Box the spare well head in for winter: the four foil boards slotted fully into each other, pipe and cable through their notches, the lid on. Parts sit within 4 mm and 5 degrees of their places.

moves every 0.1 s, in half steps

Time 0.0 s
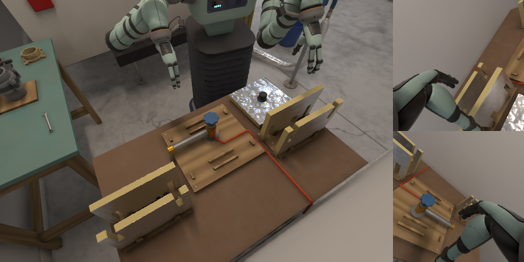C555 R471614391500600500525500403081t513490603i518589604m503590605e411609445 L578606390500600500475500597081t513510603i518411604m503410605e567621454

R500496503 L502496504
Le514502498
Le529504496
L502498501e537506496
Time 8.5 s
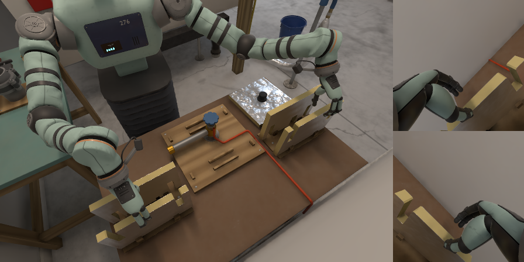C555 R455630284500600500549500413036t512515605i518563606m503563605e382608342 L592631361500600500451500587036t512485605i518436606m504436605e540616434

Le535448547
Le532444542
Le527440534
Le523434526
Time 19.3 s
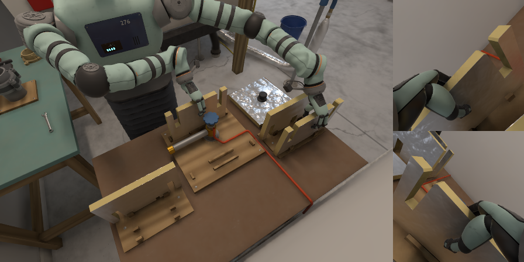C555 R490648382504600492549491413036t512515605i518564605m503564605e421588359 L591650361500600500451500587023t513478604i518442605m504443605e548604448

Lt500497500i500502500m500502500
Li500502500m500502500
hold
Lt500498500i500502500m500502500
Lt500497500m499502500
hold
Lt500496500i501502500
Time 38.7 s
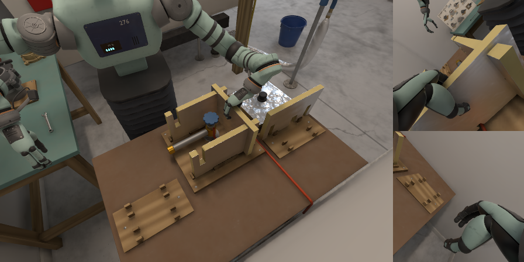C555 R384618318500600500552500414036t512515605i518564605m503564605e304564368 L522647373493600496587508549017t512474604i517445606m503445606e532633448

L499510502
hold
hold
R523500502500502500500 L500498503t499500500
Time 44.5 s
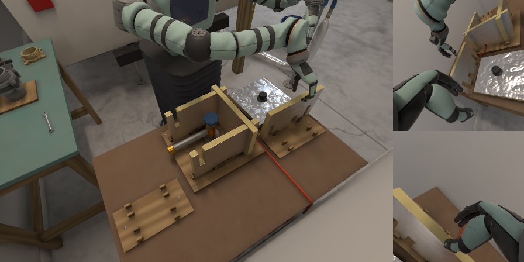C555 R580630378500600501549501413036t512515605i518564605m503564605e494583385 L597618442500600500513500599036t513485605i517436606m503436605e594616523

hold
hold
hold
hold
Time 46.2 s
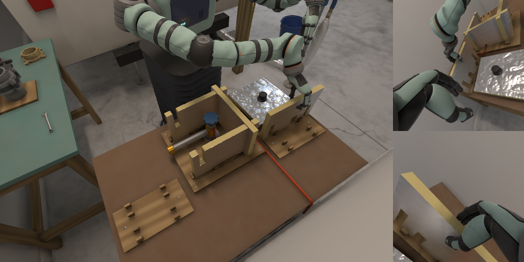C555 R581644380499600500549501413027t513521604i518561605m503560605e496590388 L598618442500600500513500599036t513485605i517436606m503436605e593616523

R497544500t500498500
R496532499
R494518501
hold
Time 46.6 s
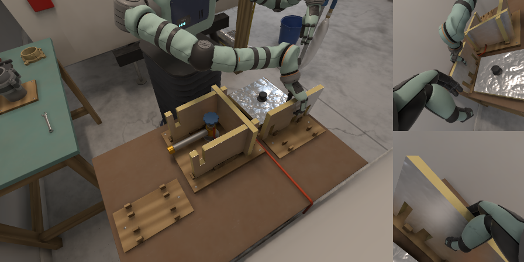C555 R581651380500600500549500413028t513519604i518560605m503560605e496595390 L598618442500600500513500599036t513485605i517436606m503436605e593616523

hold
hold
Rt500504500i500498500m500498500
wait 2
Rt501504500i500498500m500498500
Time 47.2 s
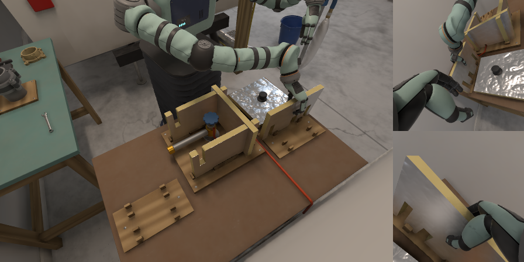C555 R581651380500600500549500413023t513523604i518558605m503558605e496595390 L598618442500600500513500599036t513485605i517436606m503436605e593616523

hold
Ri500498500m500498500
R497496500i500498500m500498500
hold
Rt500501500i500498500m500498500
Rt500502500
Ri500498500m500498500
Rt500503499
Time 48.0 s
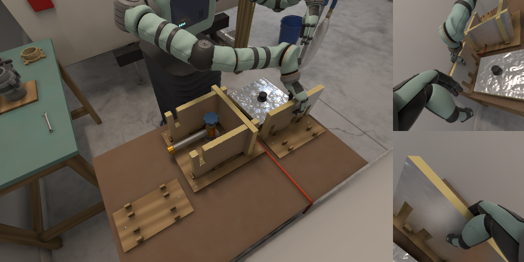C555 R581651380500600500549500413018t513525605i518555605m503555606e496595390 L598618442500600500513500599036t513485605i517436606m503436605e593616523

R496492502t500504499m499498500
R497476500i500498500
R496454499
R490430500498494499500t499504499e492464477
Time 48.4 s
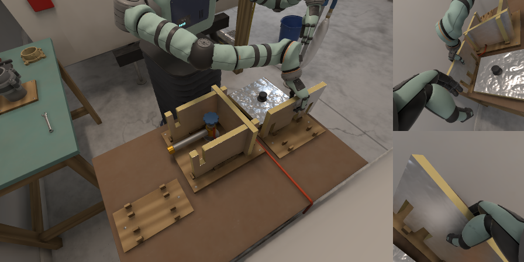C555 R581646380500600500549500413017t513525604i518555606m502555606e495593389 L598618442500600500513500599036t513485605i517436606m503436605e593616523

R482414497498488499500i500498500e483454466
R476404493500480500500
R471400492502472501500
R469398493502470501500
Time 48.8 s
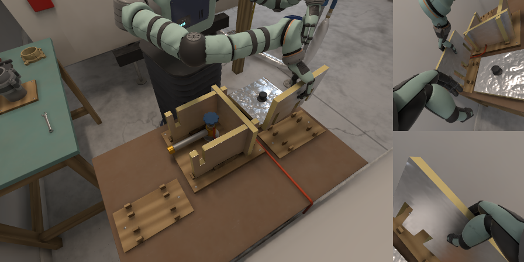C555 R577627378500600500561499421017t513525604i518555606m502555606e489582379 L598618442500600500513500599036t513485605i517436606m503436605e593616523

R467396491500468500500
R461402490500468500500
R453410487502466501500
R439430482502464501500
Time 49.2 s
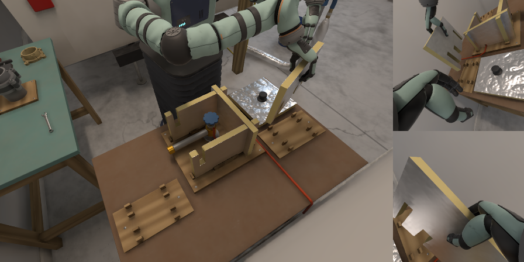C555 R569606376501600499579499438017t512525604i518555606m502555606e479574371 L598618442500600500513500599036t513485605i517436606m503436605e593616523

R424454479503464500500
R412476475503466500500
R403492471502464501500
R400500472500464503500
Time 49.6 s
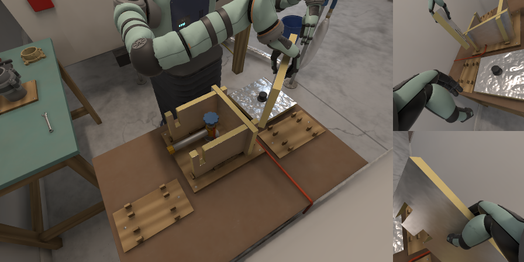C555 R551600371501600500592499462017t512525604i518555606m502555606e459576361 L598618442500600500513500599036t513485605i517436606m503436605e593616523

R399502473500464503500
R399502473502464501500
R399502470502464501500
R399502470502464501500
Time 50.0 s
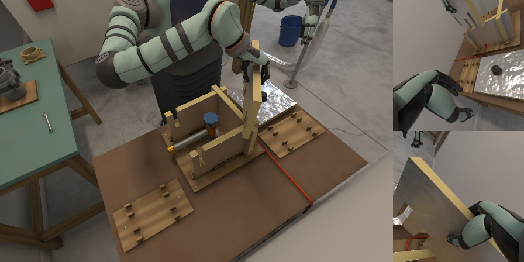C555 R530601364501600500599499488017t512525604i518555606m502555606e437580357 L598618442500600500513500599036t513485605i517436606m503436605e593616524

R400502472502464501500
R400502472502464501500
R400502472500464503500
R400502472500464503500
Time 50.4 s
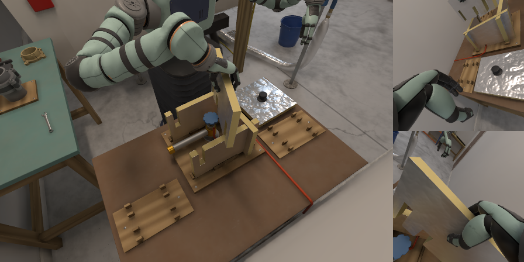C555 R508602358501600500599499515017t512525604i518555606m502555606e416582359 L598618442500600500513500599036t513485605i517436606m503436605e593616523

R400502472502464501500
R403502471502464501500
R409502473502466501500
R426502480500474503500
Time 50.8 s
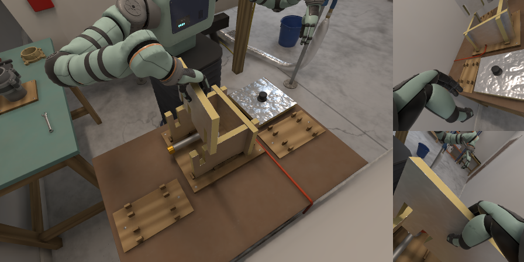C555 R487603352501600501591499541017t512525604i518555606m502555606e402581364 L598618442500600500513500599036t513485605i517436606m503436605e593616523

R448500488499482502500
R473498493500490500500
hold
R499498502
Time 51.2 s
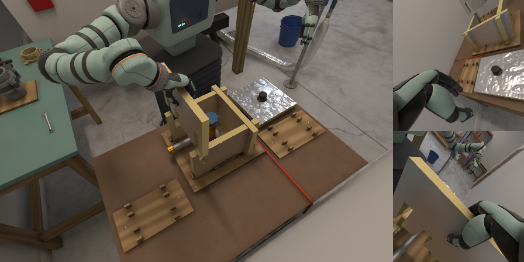C555 R480603350501600501587499549017t512525604i518555606m502555606e399580366 L598618442500600500513500599036t513485605i517436606m503436605e593616523

R499498502500500503500
hold
hold
hold
hold
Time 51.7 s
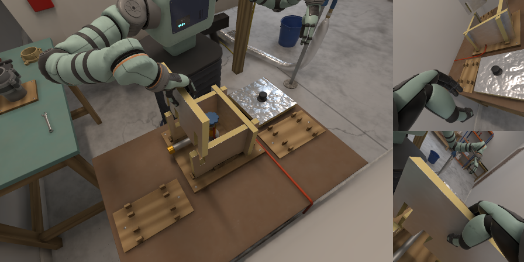C555 R480603350500600501587500549017t512525604i518555606m502555606e399580366 L598618442500600500513500599036t513485605i517436606m503436605e593616523

R500498503
R502498504
hold
hold
hold
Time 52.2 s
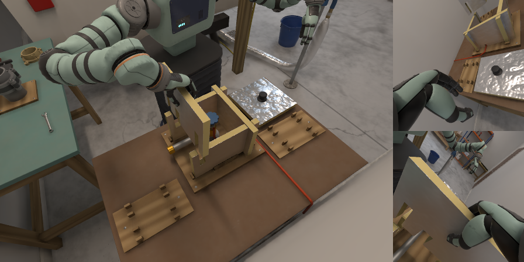C555 R481603350500600501587500549017t512525604i518555606m502555606e399580366 L598618442500600500513500599036t513485605i517436606m503436605e593616523

R494508501502500494500
R493522500504500491500
R494544501
R497562500502500497500
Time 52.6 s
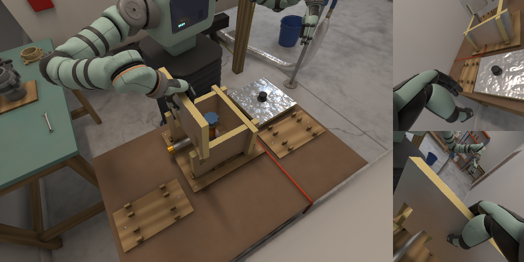C555 R480609350504600503587495549017t512525604i518555606m502555606e397584367 L598618442500600500513500599036t513485605i517436606m503436605e593616523

R499572502
R499574502
R498562503
R498546503
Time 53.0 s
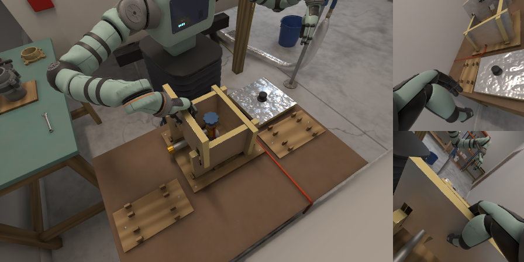C555 R480625350505600504587494549017t512525604i518555606m502555606e396592369 L598618442500600500513500599036t513485605i517436606m503436605e593616523

R499534502
R499524502
R500512503
hold
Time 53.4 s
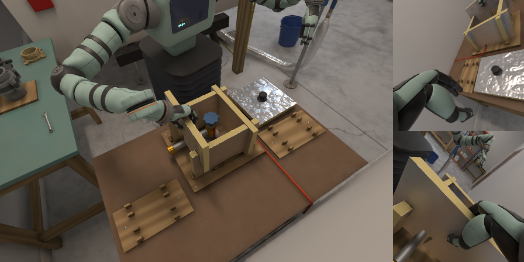C555 R480631350505600504587494549017t512525604i518555606m502555606e396596369 L598618442500600500513500599036t513485605i517436606m503436605e593616523

hold
hold
R498512503
R499530502
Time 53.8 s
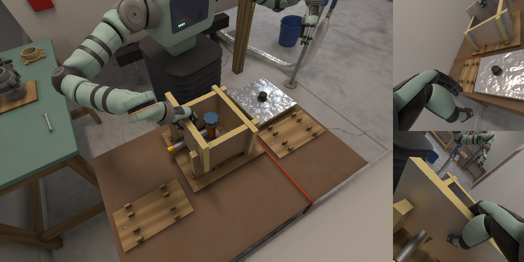C555 R480634350505600504587494549017t512525604i518555606m502555606e396596369 L598618442500600500513500599036t513485605i517436606m503436605e593616523

R499540502
R499544502
R499546502
R499542502
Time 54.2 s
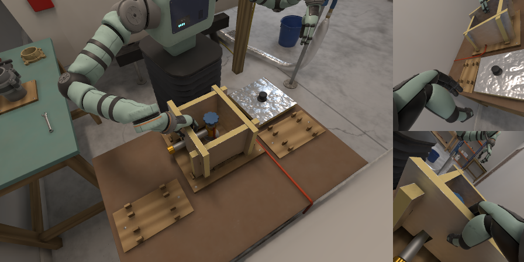C555 R480644350505600504587494549017t512525604i518555606m502555606e396602371 L598618442500600500513500599036t513485605i517436606m503436605e593616523

R498532503
R498522503
R499510502
hold
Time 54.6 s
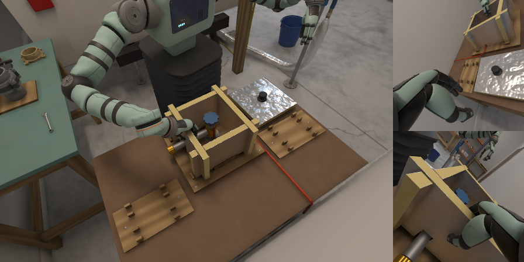C555 R480648350505600504587494549017t512526604i518555606m502555606e397605371 L598618442500600500513500599036t513485605i517436606m503436605e593616523

hold
Rt499500500i500499500m500499500 L482502487500506500500t500505500i500495500m500496500
Rt501500500i500500501m500499500 L461504472500514500500t500508500i500492500m500492500
Rt500499500i500501500m500501500 L442508457500522500500e502514452
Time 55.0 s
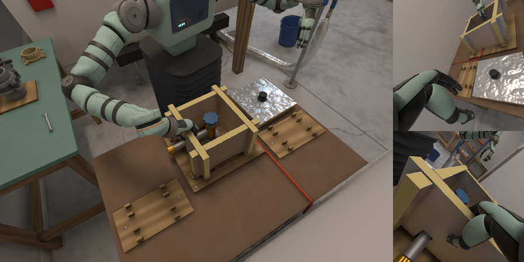C555 R480648350505600503587494549018t512525604i518555607m502555606e397605371 L592619438500600500520500598046t513490605i517431606m503431606e594617521

Rt500499500i500502500m500502500 L427512447500528500500e498520437
Rt500498500i500503499m500503500 L421514442500530500500e495520431
Rt500497500i500504500m500504500 L421518442497530500500e489524429
Rt500492500i500508499m500508499 L427534447497528500500e478536433
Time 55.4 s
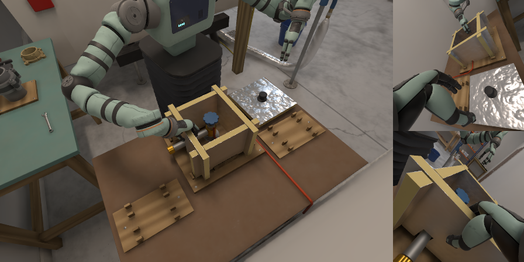C555 R480649350505600504587494549024t512522605i518559606m502559606e397605371 L575624425500600500541500591052t513493605i517429606m503428605e593621506

Rm501507499 L437552454499526502500e466548444
Rt500494500i500504499m501504499 L449570464499522502500e454556461
L461582472497516500500e446562479
L471588482498512499500e444562493
